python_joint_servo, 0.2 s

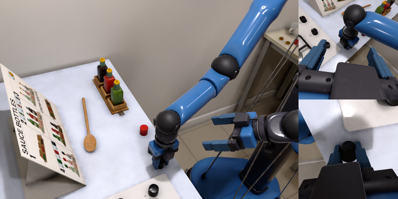R joints -19 39 48 0 -88 -70, 624 -27 12, 0 0 -100, 100 -1 0, 32. L joints 2 12 125 42 -95 -34, 549 86 272, 51 -65 -57, -79 -62 0, 94. Torso joints 793. Base. Camera 998 424 876, -40 -61 -69, -88 48 8
right.servo_j([-0.333, 0.689, 0.845, 0.004, -1.533, -1.224])
right.gripper.move(0.032)
left.servo_j([0.040, 0.209, 2.178, 0.732, -1.658, -0.591])
left.gripper.move(0.094)
torso.move(0.793)
base.move(0.000, 0.000, 0.000)

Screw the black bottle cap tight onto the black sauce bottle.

right.servo_j([-0.329, 0.676, 0.925, 0.004, -1.601, -1.227])
right.gripper.move(0.000)
left.servo_j([0.040, 0.209, 2.179, 0.732, -1.658, -0.590])
